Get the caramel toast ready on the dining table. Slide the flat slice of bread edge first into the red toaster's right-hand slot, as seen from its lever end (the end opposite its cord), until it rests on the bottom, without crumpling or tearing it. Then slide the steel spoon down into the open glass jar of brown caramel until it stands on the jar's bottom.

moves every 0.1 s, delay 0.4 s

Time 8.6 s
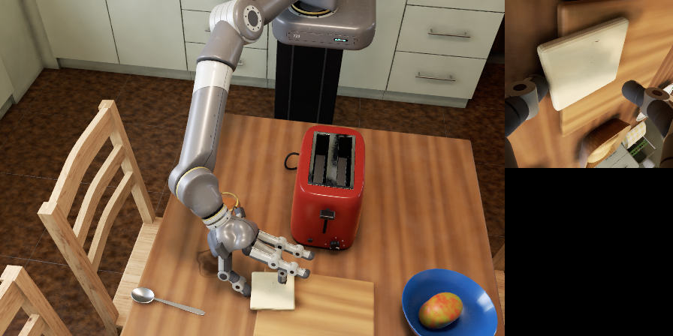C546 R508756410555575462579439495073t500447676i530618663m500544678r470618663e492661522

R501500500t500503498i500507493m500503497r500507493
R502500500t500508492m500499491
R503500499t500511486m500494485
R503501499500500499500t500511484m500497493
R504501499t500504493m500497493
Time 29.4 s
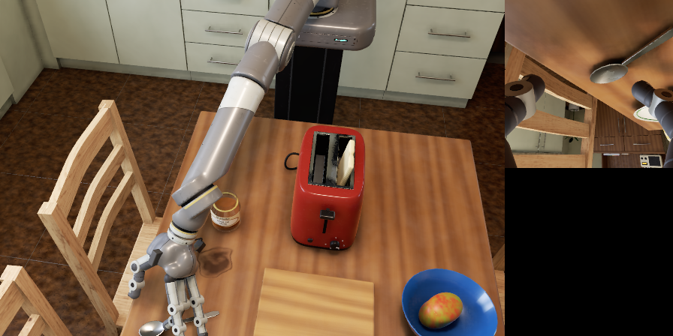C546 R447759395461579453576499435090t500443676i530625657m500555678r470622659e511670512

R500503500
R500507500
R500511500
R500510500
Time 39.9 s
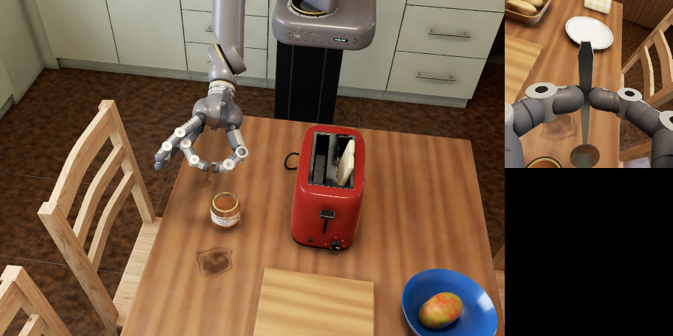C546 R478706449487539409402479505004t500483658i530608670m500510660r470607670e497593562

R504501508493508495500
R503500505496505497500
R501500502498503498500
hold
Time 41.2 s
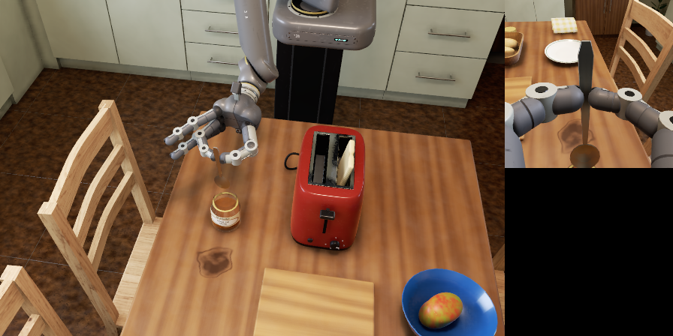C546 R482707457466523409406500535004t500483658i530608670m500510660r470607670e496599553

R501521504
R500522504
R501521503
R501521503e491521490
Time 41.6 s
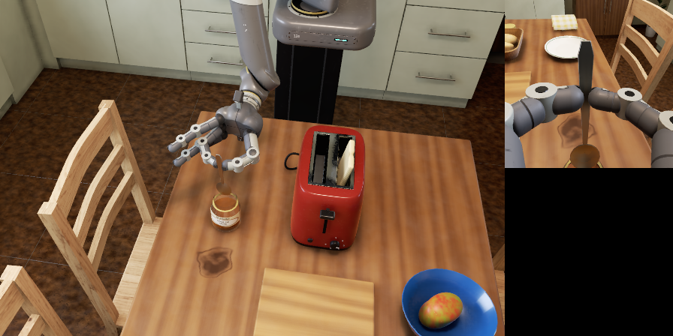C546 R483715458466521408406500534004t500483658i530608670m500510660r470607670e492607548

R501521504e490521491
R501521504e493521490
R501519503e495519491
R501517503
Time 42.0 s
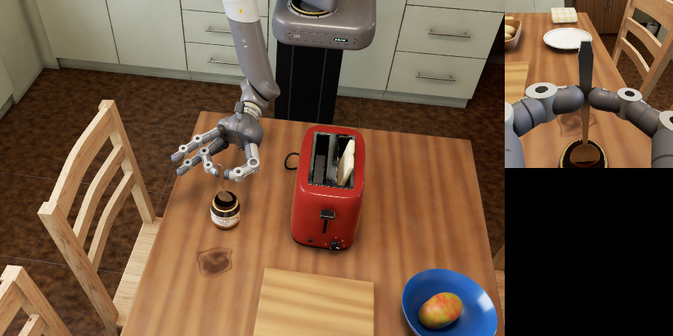C546 R483724460466521408406500534004t500483658i530608670m500510660r470607670e489616542

R500514501501500500500
R499512498503500499500
R498508493508500497500
R496505490511500496500m500496498
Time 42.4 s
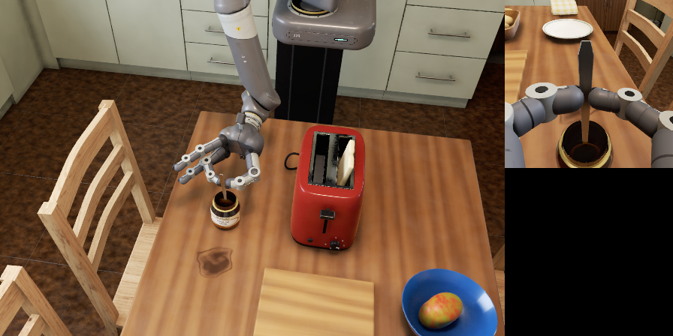C546 R484732461466521408406500534004t500483658i530608670m500510660r470607670e487622539

R496503491509500496500t500501500m500499500
R497501494507500497500t500499500m500501500
R499500497t500497500m500502500
Rt500496500m500504500
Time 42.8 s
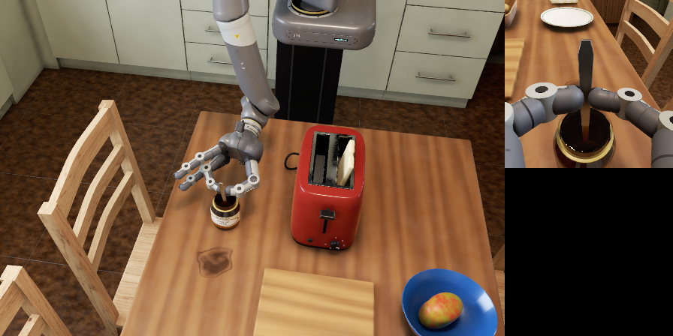C546 R483738459467529410406500534004t500483658i530608670m500510660r470607670e487622539

Rt500495500m500505500
Rt500489500i500508494m500514500r500508495
Rt500489501i500512491m500515500r500512491
Rt500492501i500513490r500513490
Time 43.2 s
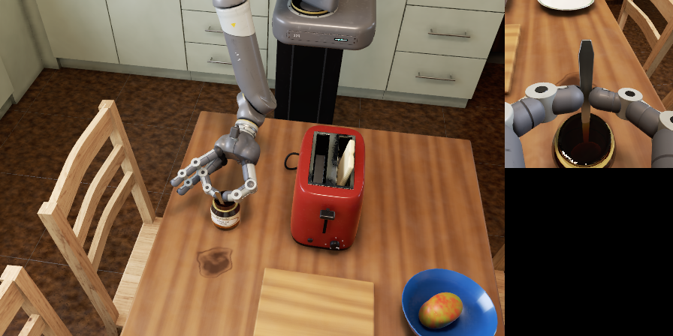C546 R482739457468537413406500535006t500482658i530608670m500511660r470607670e488619541

Rt500496500i500509493r500510492
Ri500506495
Ri500504497r500504497
Rt500498500m500502500
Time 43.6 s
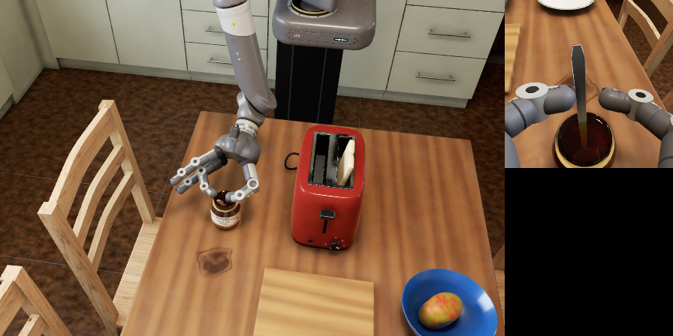C546 R482739457468537413406500534026t500473658i530614665m500522660r470614666e488619541

R501498502t500495500m500505499
R501494504
R502488506m500503500
R503483508501500500500e504483512
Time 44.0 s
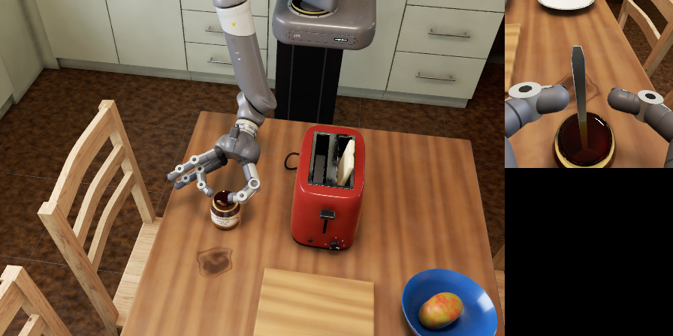C546 R482739457468537413406500534035t500469658i530623658m500528661r470624657e488619541

R503477510502500499500e507474518
R501471509503500499500e512466523
R498466506506500498500e518459529
R496466503509500497500e527456531
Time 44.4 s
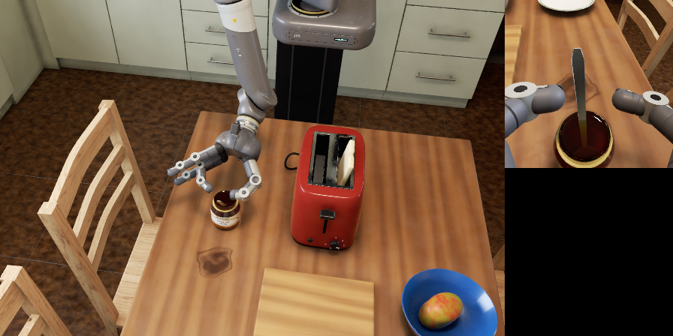C546 R483735459468537413406500534044t500465658i530625657m500532660r470625657e489614544

R496472501509500497500e541461517
R497478500507500497500e547469506
R497480498506500498500e540477506
R496481499506500498500e531482509
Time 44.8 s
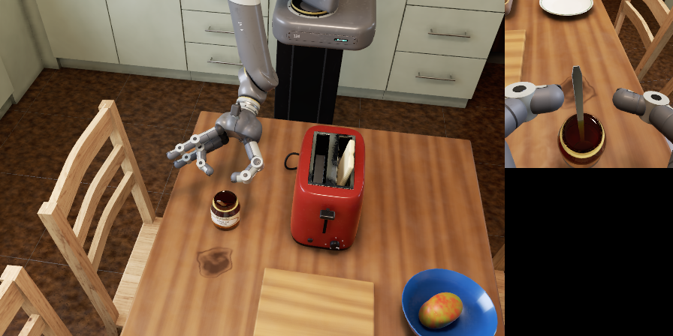C546 R483722462469544416406500535045t500465658i530625657m500533660r470625657e497597556

R495479499506500498500e526483514
R495474498508500497500e523483520
R496476499508500497500e519485519
R496482500505500498500e512491513
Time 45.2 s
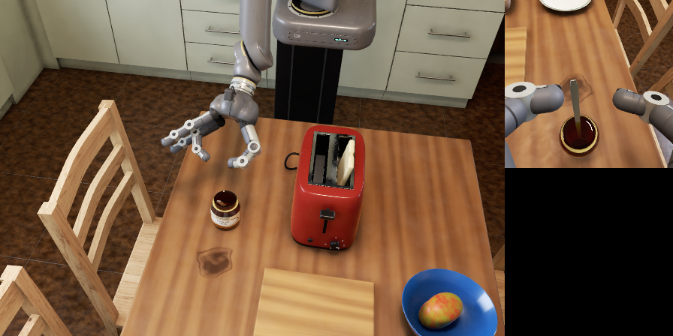C546 R481713462471554421406500534045t500465658i530625657m500533660r470625657e514586560

R498491500503500499500
hold
R500499500
hold
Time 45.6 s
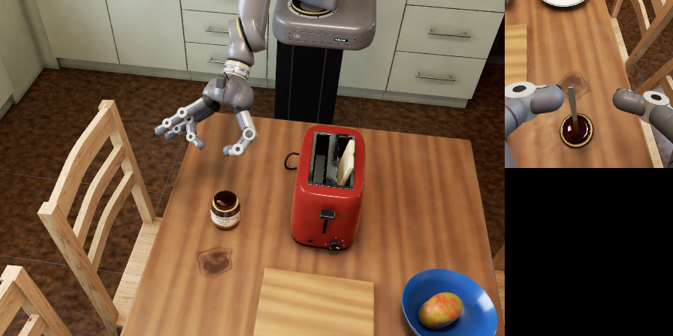C546 R479703462474563427406500534045t500465658i530625657m500533660r470625657e522580567

hold
hold
hold
hold
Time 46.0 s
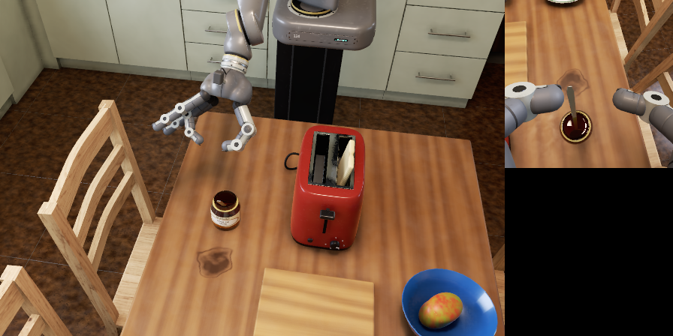C546 R479701462474564428406500534045t500465658i530625657m500533660r470625657e523579568

hold
hold
hold
hold
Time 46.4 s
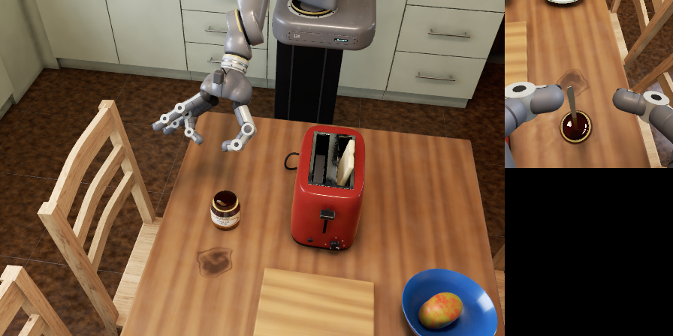C546 R479701462474564428406500534045t500465658i530625657m500533660r470625657e523579568

hold
hold
hold
hold
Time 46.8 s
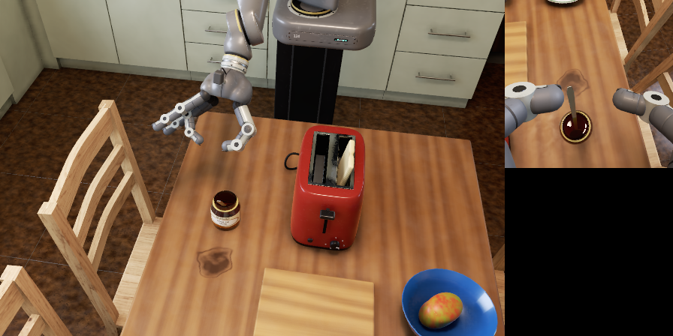C546 R479701462474564428406500534045t500465658i530625657m500533660r470625657e523579568

hold
hold
hold
hold
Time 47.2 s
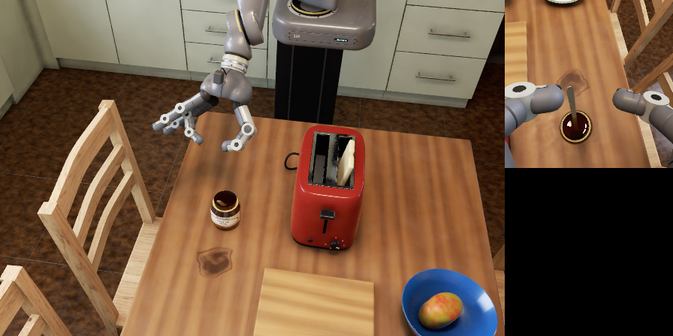C546 R479701462474564428406500534045t500465658i530625657m500533660r470625657e523579568

done
